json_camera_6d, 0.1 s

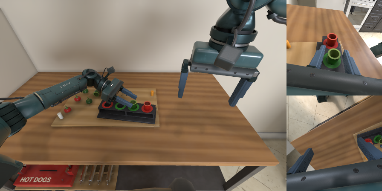R 154 2 321, 0 76 65, -97 -16 19, 110. L -49 23 577, 88 48 4, -32 63 -71, 44. Base. Camera 482, 0 -76 -65
{"right": {"position": [0.154, 0.002, 0.321], "rotation": [-0.253, 0.625, -0.739, -0.967, -0.164, 0.193], "gripper": 0.110}, "left": {"position": [-0.049, 0.023, 0.577], "rotation": [0.366, -0.606, -0.706, -0.317, 0.633, -0.707], "gripper": 0.044}, "base": [0.000, 0.000, 0.000]}

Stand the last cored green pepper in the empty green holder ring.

{"right": {"position": [0.155, 0.002, 0.321], "rotation": [-0.253, 0.625, -0.738, -0.967, -0.164, 0.193], "gripper": 0.110}, "left": {"position": [-0.049, -0.002, 0.557], "rotation": [0.415, -0.489, -0.767, -0.399, 0.660, -0.637], "gripper": 0.044}, "base": [0.000, 0.000, 0.000]}
